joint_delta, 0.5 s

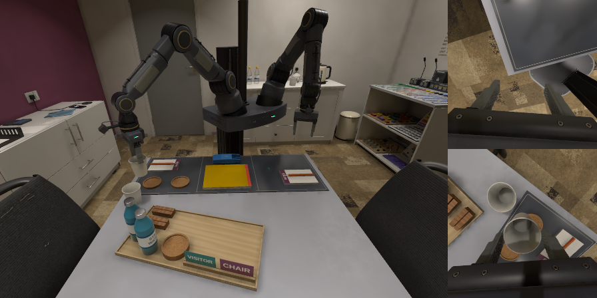R joints 62 34 -23 78 12 50 -2, 166 -697 172, 0 0 -100, -100 -10 0, 65. L joints -28 47 -14 121 -25 22 -14, 363 95 133, -1 0 -100, -82 -57 1, 76. Torso joints 589. Base. Camera 982 -809 581, -74 49 -46, 56 83 -3

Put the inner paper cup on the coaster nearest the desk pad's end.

R538531527605531365445499
